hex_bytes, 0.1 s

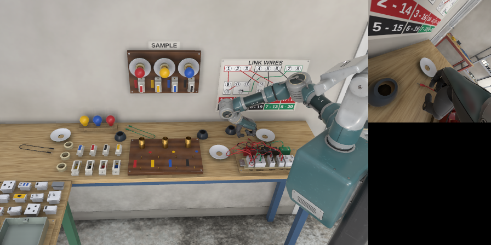R 337 1030 1184, 11 99 -7, 97 -9 23, 7, tips 17 31 107, 18 63 108, 6 44 74, -10 40 66, -22 39 59. Base. Camera 1916, 2 63 78, 100 -3 0

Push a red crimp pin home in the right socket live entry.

7F083D80082E747941EB5800800800800800800800800800800800800800800800800800800
